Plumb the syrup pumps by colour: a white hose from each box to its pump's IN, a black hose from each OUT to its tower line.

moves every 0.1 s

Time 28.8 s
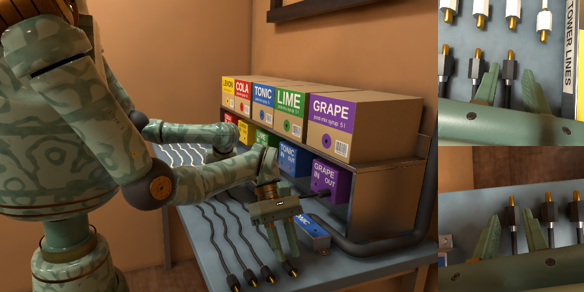C517 R537608391523584452410500457031e469555371 L499609509491585552598500517030e432554488

R501514497 L498514503
R500509498 L499509502
R500505499 L499506501
hold
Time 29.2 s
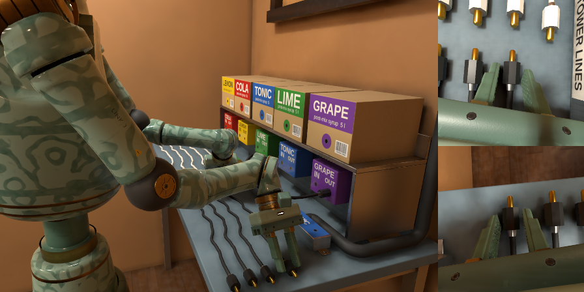C517 R537613390523584452410500457031e470554370 L498613509491585552598500517030e432554489

R500501500
hold
R499500500500499500469 L500500500500500500469
hold
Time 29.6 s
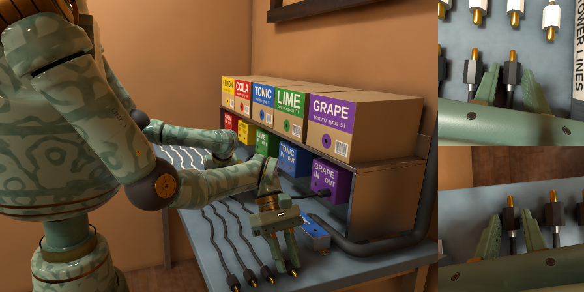C517 R537613390523584452410500457020e470554370 L498614510491585552598500517028e432554489

R500499500500500500500
hold
R499495500501500500500 L500495499500501500500
R497489501503500500500 L500488498500504499500e494502505
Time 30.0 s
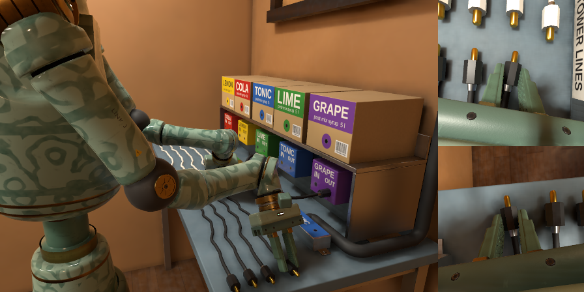C517 R537613390523585452410500457020e470554369 L498614509491585552599500517020e432554489

R490483502505499500500 L501479496499507497500e488504508
R479479501507499501500 L502471494497511496500e485505508
R471479499510499501500 L503469493497514496500e484504509
R468484497512500502500 L503473491497515495500e485503510
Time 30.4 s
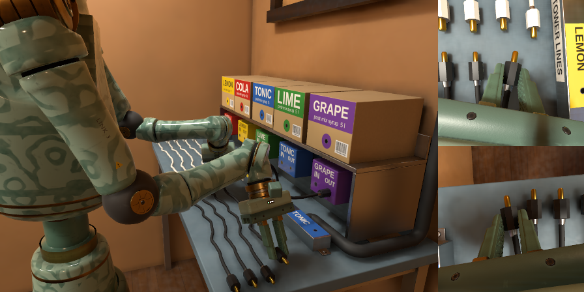C517 R529604391524590463411505455020e460559365 L499602507504587550600495501020e426556492

R474487496514501503500 L503478488496514494500e485502511
R488488498515503503500 L504482485495514493500
R499487499516504503500 L504485483495514493500
R504487501517505504500 L504487482495513493500
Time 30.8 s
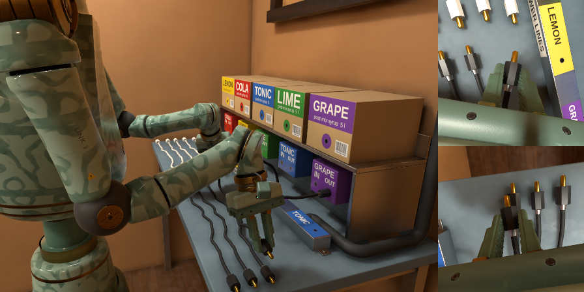C517 R523599389519597483409511460020e452562363 L501594501523588541597484480020e419556497

R505487501517505504500e502500505 L504487483494512493500
R506486501517505504500e504499505 L504486482494513492500
R507486501518505503500 L503486482495513492500
R507486501517504503500 L503486482495513493500
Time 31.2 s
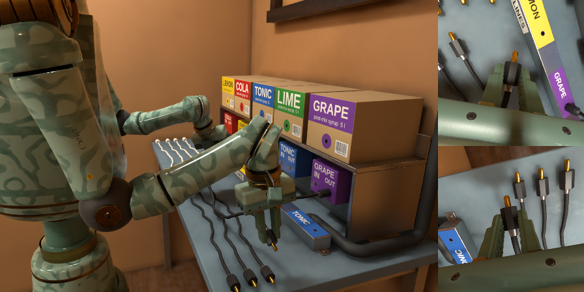C517 R526593390513599508406515470020e453561366 L503588493540587528589471464020e415556502

R507485501517504503500 L503486482494513493500
R506485501517505504500 L503486482494513492500e492494516
R506485501517505504500 L504486482495513492500e493493516
R508485501517505504500 L504486482495513492500e494494514
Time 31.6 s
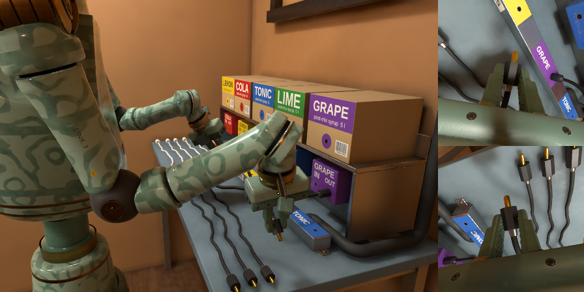C517 R529586390509594532403516481020e456560370 L504582485553584512576458451020e411554509

R511486502517506503500 L508487486494513493500
R515489504516507503500 L514491491495513493500
R520492507515509503500 L521494498495513493500
R525495510515510503500 L527497503495513493500
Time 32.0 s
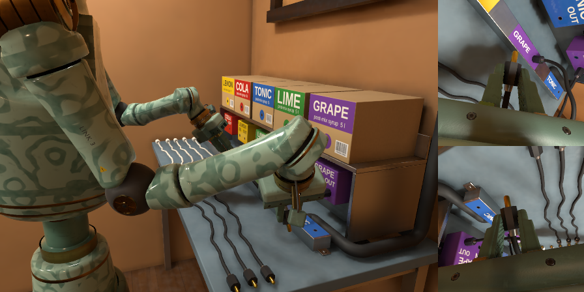C517 R535582392509584553401514495020e462557372 L510578481563578495561447441020e411550514

R528497511515511502500 L531498507496512493500
R529498511514512502500 L532498508496512493500
R528499513514512502500 L532500506496512493500
R526502517514511502500 L533504502496512493500
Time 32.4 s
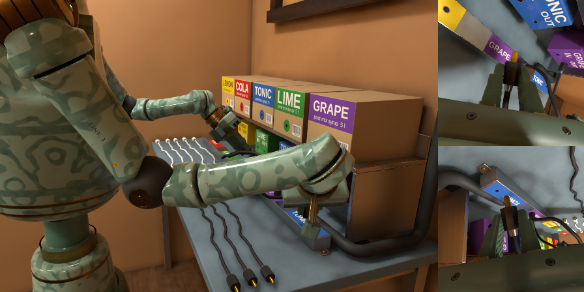C517 R548581397515571569401508514020e469554373 L524577484568570478543438435020e418546518

R524508523513511501500 L533510495496512494500
R521516531513511501500 L534518488496511494500
R518520536511510501500 L534524483496509495500
R514521535508508500500 L531525481497507496500
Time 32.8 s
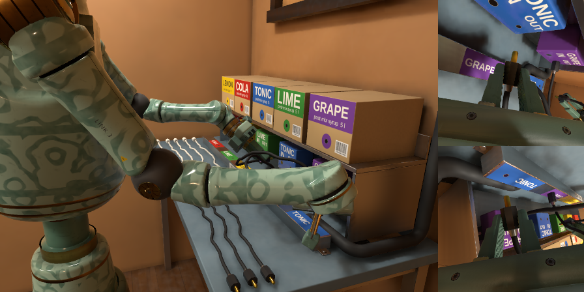C517 R557587410525557578404501529020e472552377 L539584479569562463527431433020e430544514

R511518529505506499500 L524520484499505497500
R506513519 L515514489
R502506510501501500500 L507508493500501500500
R500502504
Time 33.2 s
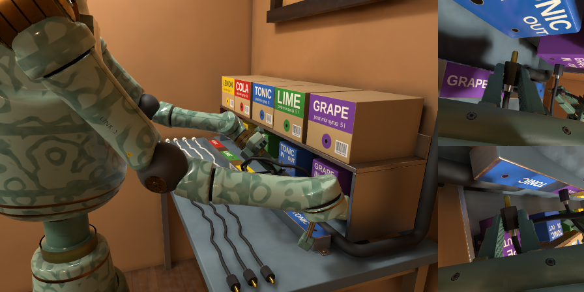C517 R561592419529553580406500534020e474550379 L546591474569560459522429433020e438544507

hold
hold
R499500500
L500500500
R498503499 L502499503
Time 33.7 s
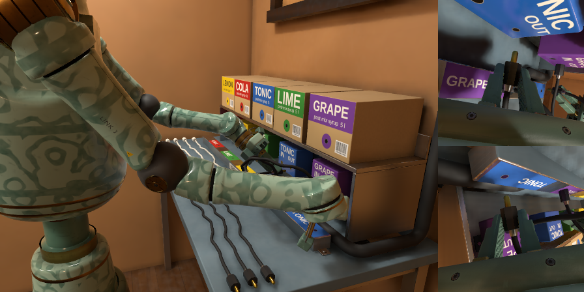C517 R561593419529553580406500534020e474550379 L546591474569560459522429433020e438544506

R497506497 L506498506
R496509495 L509498508500499499500
R496511495 L511498509
R497511496 L510499508
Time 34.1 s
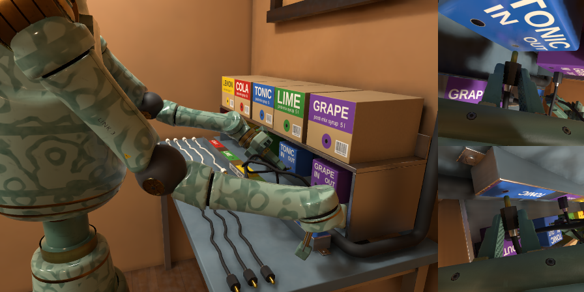C517 R559597417529553580406500534020e473551378 L551591478570559460522429433020e441542505

R499510498 L510499506
R499511499 L511499504
R499512500499500500500 L512499503501499499500
R500515501 L515500504
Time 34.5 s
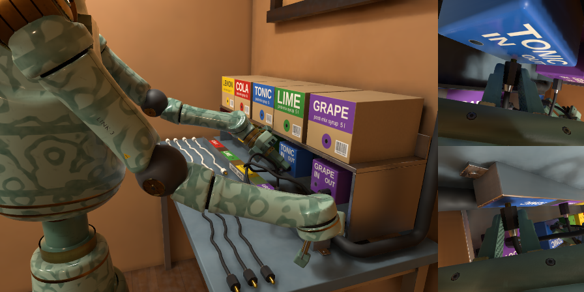C517 R559600417530552580406500534020e474551376 L554591479570560460522429433020e446540503

R500517501498500501500 L517500504
R500519502497500502500 L519501504500498498500
R500520502 L518501503
R500518502 L518501504
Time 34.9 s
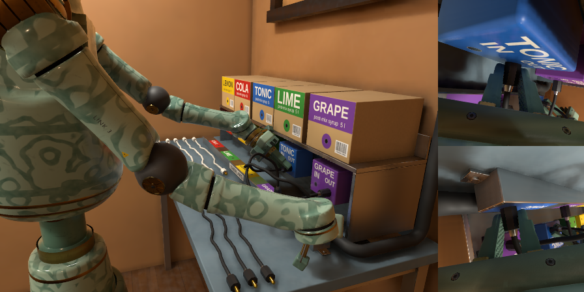C517 R559602417531552580406502535020e476550375 L555591480569560459521429432020e450537500

R505503501500500501500 L505504501500500501500
hold
hold
hold
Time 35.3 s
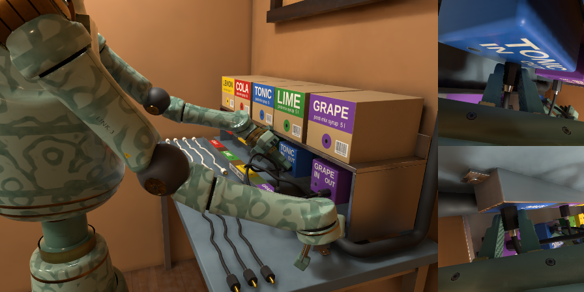C517 R559602417529552580406500534020e476550375 L555591480569560459521429433019e449538501

hold
R505503501499501499511 L506504501500499500511
hold
hold
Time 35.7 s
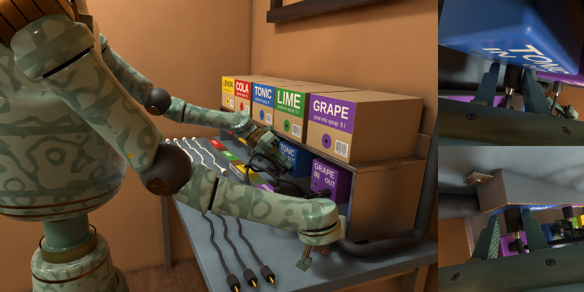C517 R560603418530552580406501535031e476550376 L556591480569560459522429433031e449538501

R499500499500500500500 L502501500
hold
hold
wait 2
R501500500
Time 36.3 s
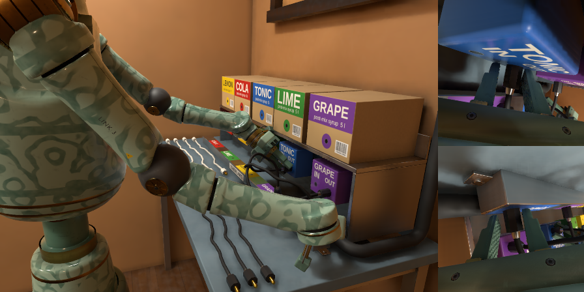C517 R560603417530552580406501535031e475550376 L556591480569560459522429433031e449538501

R500499499 L501500501
R498496493 L497496504
R495492486499499500500 L490490509501499501500
R491484477495496500500 L479483513501496502500
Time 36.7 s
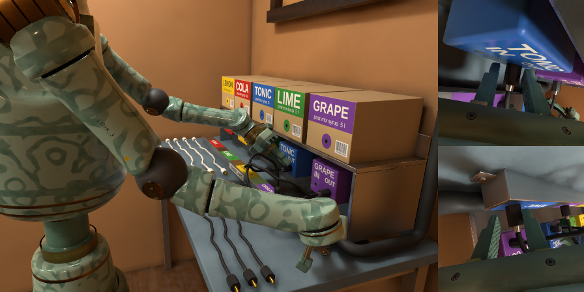C517 R559600413529553579406501534031e473552375 L553589483569561461523430432030e446539504

R487477471492493499500 L469479515502493503500
R486473468489490499500 L463478514503491505500
R486473469487489499500 L462479512504490506500
R486477474486488498500 L463484508504489506500
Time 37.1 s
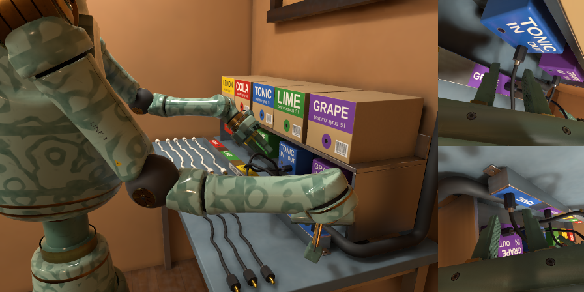C517 R553589400520566572402508520031e470554372 L538579489569568473537436433030e431540518

R484484479486488498500 L465490504504488507500
R482492485485489498500 L468495500504488507500
R481499489485490497500 L471499497504487507500
R481502491485490497500 L472501494504487507500
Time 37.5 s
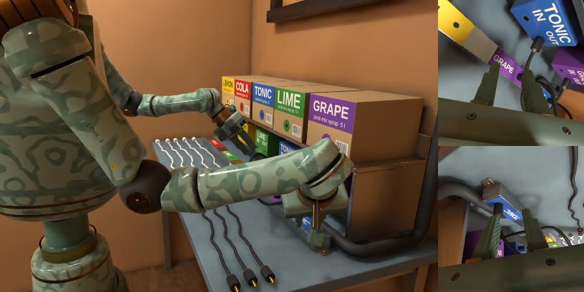C517 R545587394513580558401515502031e468555370 L524578488565576490556444439030e422543520

R481502491485489497500 L472501493505487507500
R482501491485489497500 L472501494505487507500
R482501491485490497500 L471501494504487507500
R481502491485490497500 L471501494504487507500
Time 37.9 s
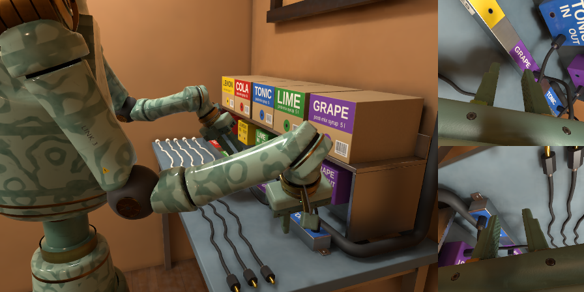C517 R538587390510590543403518485031e463558369 L514578486558581505570453446030e418547516

R481502491485490497500 L471502495505487507500
R482503491484492497500 L471504499505487508500
R483503492484494497500 L473506503505486508500
R483504492483496497500 L474509508505486508500
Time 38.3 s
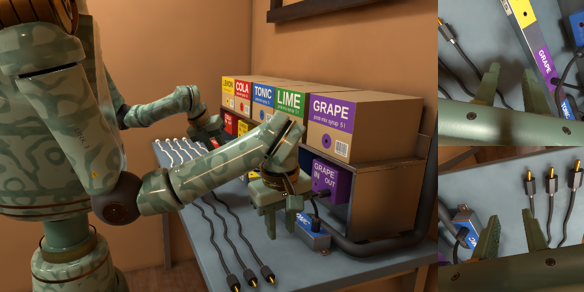C517 R529589386511598519407517468031e457560368 L500580486545586523585466461030e415552509

R484506492482497497500 L474512512506485509500
R484506492482497497500 L475513513506485509500
R484506492482498497500 L475514513506485509500
R484505492483498497500 L475513513505485508500
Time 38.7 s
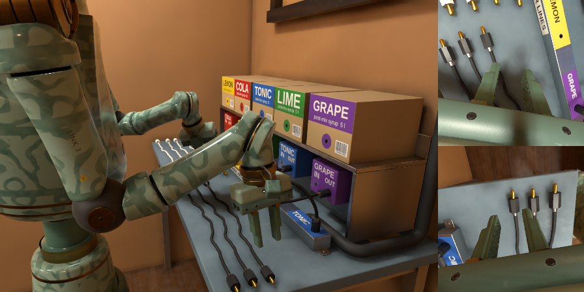C517 R523591383516598493409512461031e450562366 L490586492527588538595479479030e412557501

R484504492483498497500 L474512513505485508500e489512470
R484504492482498497500 L474512513506485509500e489512464
R484504492482498497500 L474513513506485509500e491510464
R485504492482498497500 L475512512505485508500e492508466
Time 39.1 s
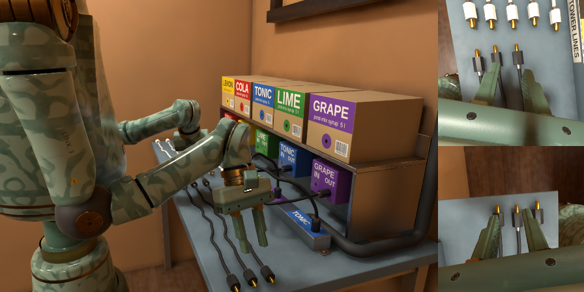C517 R516593379521592468410505456031e444563363 L479591498507587548600492500030e407562488

R486504493484498498500 L477511511505486508500e494506470
R489502496488498498500 L482508508504490506500e497503477
R492501497492499499500 L488505505503493504500
R496501498495500499500 L493503502
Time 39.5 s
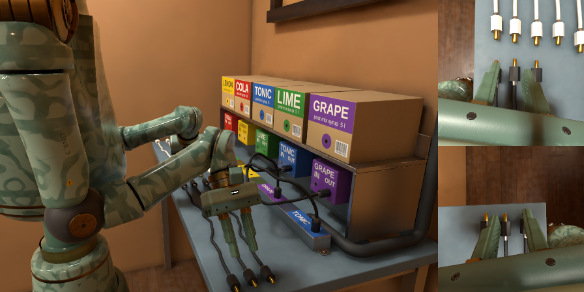C517 R511594377525585453411500454031e441563361 L472594501493585552599500513030e405563478

L498501501500499501500
L500500500
hold
hold
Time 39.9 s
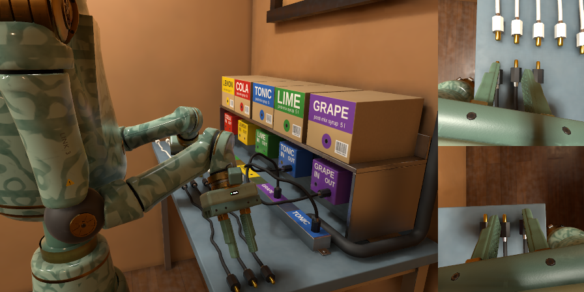C517 R511594377525584453411500454031e441563361 L472595501493585552599500514030e405563478

B500503500
B500508500
B501515500
B501521500
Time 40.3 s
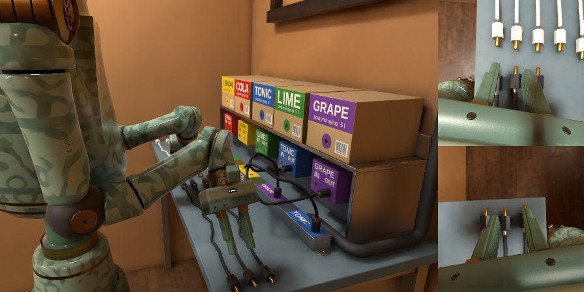C517 R510594381525585453411500454031e440563364 L471594505493585552599500514030e404563481

L499500502500500500500 B501526500
B501531500
L500500500 B502536500
B502541500
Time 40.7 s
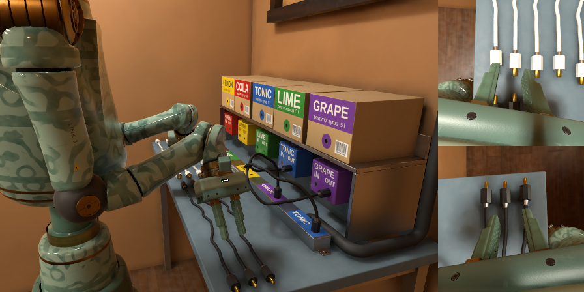C517 R507594395525585453411500454031e437563377 L467594519493585553599500514030e401563494

L500500501 B502546500
B502549500
B502552500
B502554500
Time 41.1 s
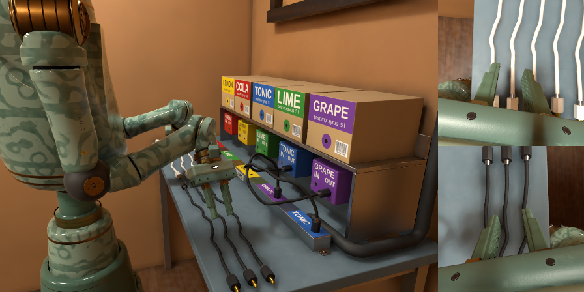C517 R501594416525585453411500454031e431563397 L461594540493585552599500514030e395563514

B503556500
B503558500
B503559500
B502560500
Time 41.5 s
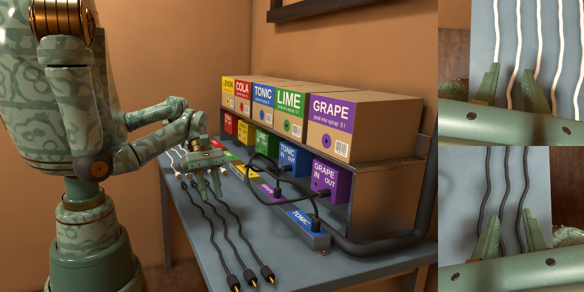C517 R495594438525585453411500454031e424563421 L455594562493585552599500514030e389563538

B502558500
B503557500
B503555500
B502554500
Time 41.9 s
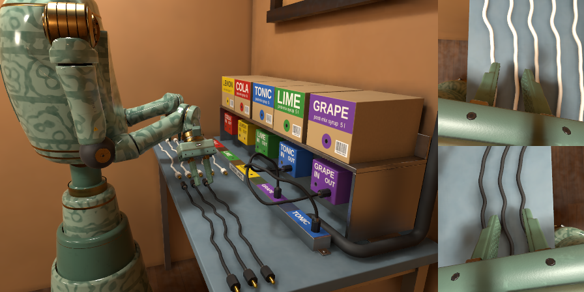C517 R488594461525585453411500454031e418563445 L449595586493585552599500514030e382563562

B502551500
B502547500
B502542500
B502538500
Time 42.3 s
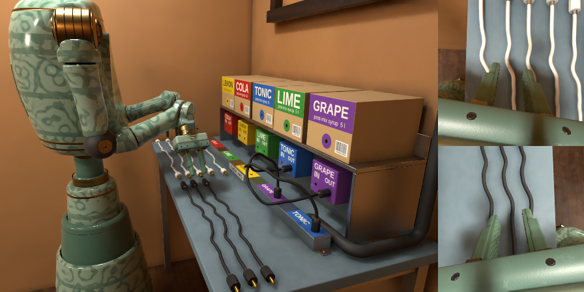C517 R482594483525585453411500454031e412563465 L443595608493585552599500514030e377563582

B502534500
B501528500
B501522500
B501517500
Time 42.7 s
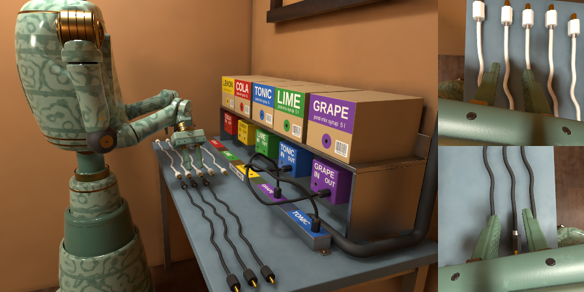C517 R479594495525584453411500454031e409563477 L440595619493585552599500514030e373563594

B500511500
B500505500
hold
hold
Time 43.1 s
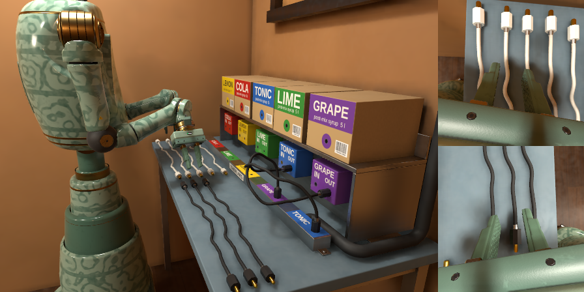C517 R479594496525585453411500454031e408563480 L439594621493585552599500514030e373563597

hold
hold
hold
Re504500494
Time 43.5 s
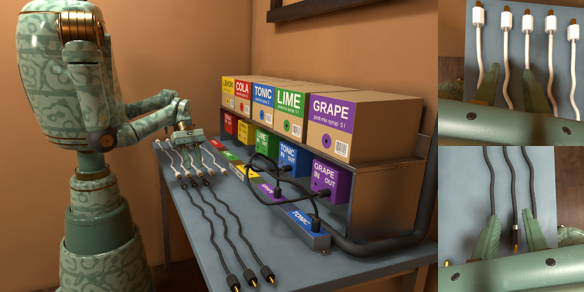C517 R479594497525585453411500454031e408563480 L439595621493585552599500514030e373563597

Re509499488
Re512499485
R501499502e511499490 L501500502
R502499510 L503499507e503500499
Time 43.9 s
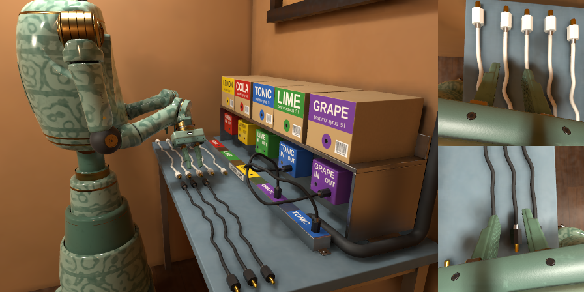C517 R479594497525584453411500454031e413563475 L440595621493585552599500513030e373563597

R505498521 L506498515500499500500e507499499
R508497536500501500500 L511497525500498500500e513498502
R511497546 L515497532500497500500e517497511
R512496551500501500500 L516497536
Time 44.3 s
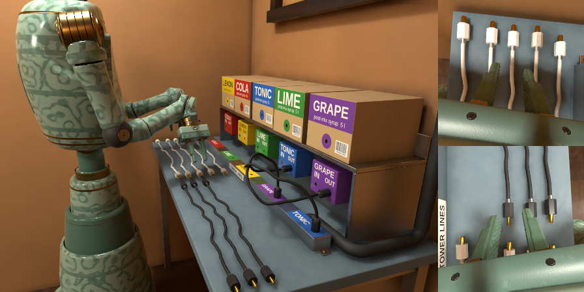C517 R483593514524584452411500455031e418562488 L445594633491585552599501517030e378562599

R514497551501501500500e524486540 L518498537500498500500
R519502546501501500500 L522502533500498499500
R526509537 L528509528500498499500
R533516527 L534516521
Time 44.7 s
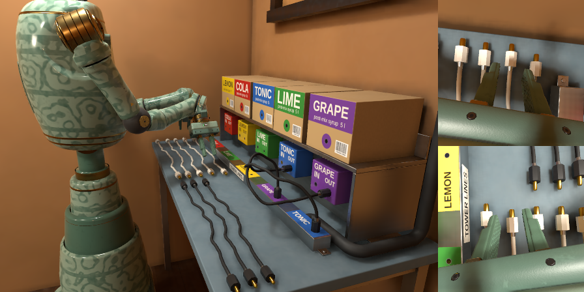C517 R492595532523584452410499456031e430554503 L455596646489585552598500520030e388558609

R535520518 L535519515500499500500
R529517509 L528516510
R520511504502501500500 L518511505500500499500
R509505502 L508505502
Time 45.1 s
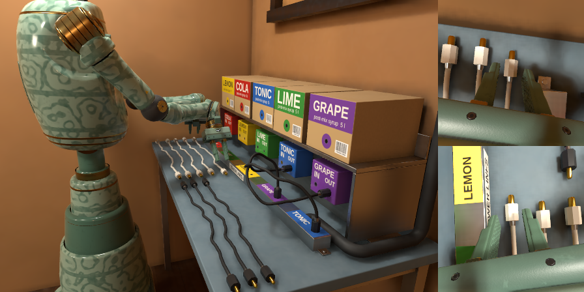C517 R503602536522585452410499457031e444544508 L466602650488585552598501521030e400552614

hold
hold
R500500499
hold
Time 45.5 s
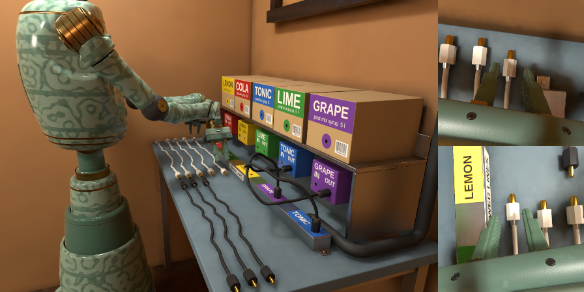C517 R503602536523585452410500457031e444544508 L466603650489585552598500520030e400552614

hold
L500499499
L500499498
Le500499503
hold
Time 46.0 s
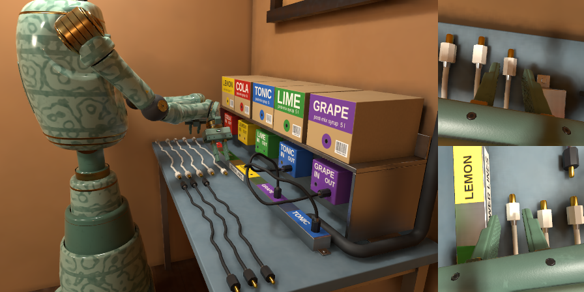C517 R503602536523585453410500457031e444544508 L466602650489585552598500520030e400552615

hold
R500505498 L499505502500501500500
R501511496 L499511504
R502515495 L499516505500502500500
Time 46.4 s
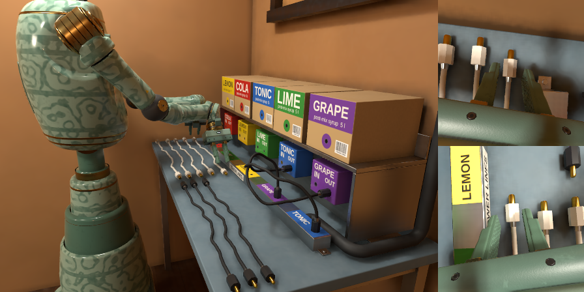C517 R503604536523585452410500457031e445544507 L466605651489585552598500520030e400552616

R502518495500500499500 L500519505
R501517496 L499517504500502500500
R501513496 L499513503
R500509498 L499509501
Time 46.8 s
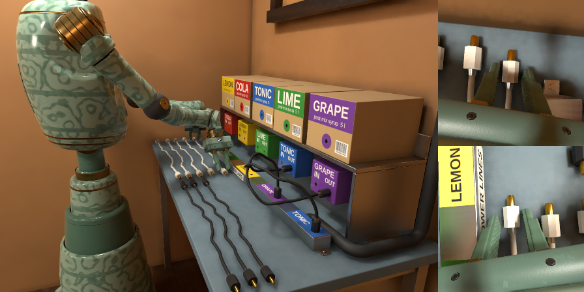C517 R504611534523585452410500457031e446543508 L466611652491585552599500517030e400551617

R500506498 L499505501
R500502500500500500500 L500502500
hold
hold
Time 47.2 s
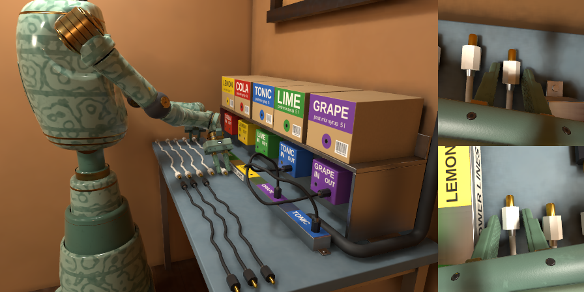C517 R504613534523585452410500457031e446542508 L466614653491585552599500517030e401551617

R500500500500500500469 L499499500500500500469
hold
hold
hold
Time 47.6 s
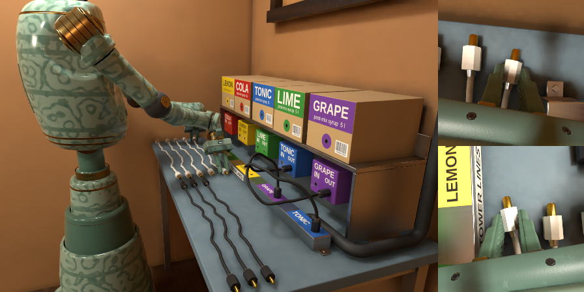C517 R504613534523585452410500457020e447542508 L466614653491585552599500517020e400551617

R499498500 L500498500
R498492501500499500500 L500492499500501499500
R497484501501497500500 L499484497500503499500
R492474502502494500500 L494474492499505499500
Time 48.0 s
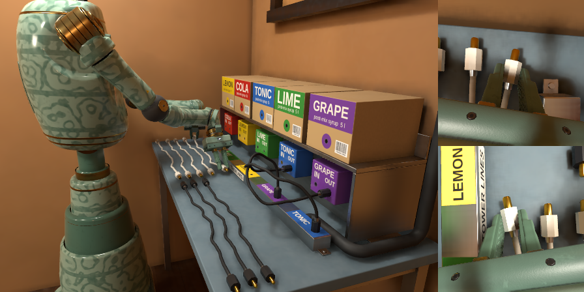C517 R503608534525585454411501454020e445544506 L465609652493585552599499514020e398552618

R485467500502492499500 L488466486499508498500e474511501
R478467493503491498500 L482467479498509497500
R474472485504490498500 L478472472497510496500
R474478476506490498500e461525468 L478478464496509495500
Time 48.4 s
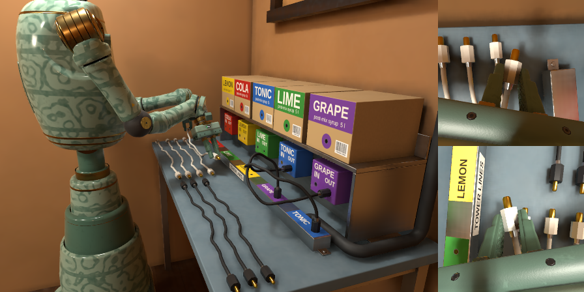C517 R494595531533587464419507442020e433555496 L458596642506587549600493500020e385557616

R475482469507491497500e463521462 L478482459496509493500
R476485465507492497500e468515455 L478484457495508493500
R476485466508492497500e472509451 L478485457494508493500
R477486467508492497500e474505450 L479486458495508493500
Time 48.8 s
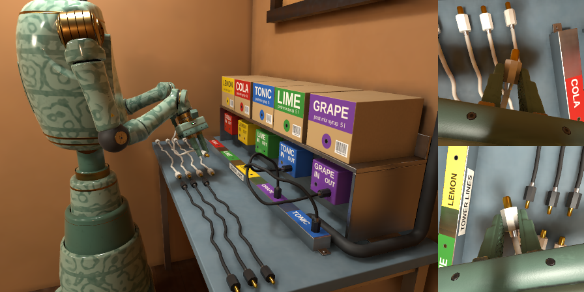C517 R484588516541589480428519433020e418562477 L448589624521589541598482489020e370562609

R478487470507492498500e478500452 L481487461495508493500
R483490477506494498500e484497461 L485490469496506495500
R489493485504496499500 L490493479497504497500
R494497493 L495497489
